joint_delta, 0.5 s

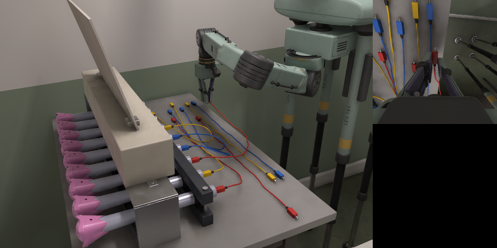R joints -19 109 74 126 -115 -91 -13, 460 -271 66, 0 -1 -100, -99 12 0, 12. Torso joints 593. Base. Camera 1235 771 600, -48 -75 -45, -83 56 -4

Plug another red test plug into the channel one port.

R330499438466462435495488 B500500500
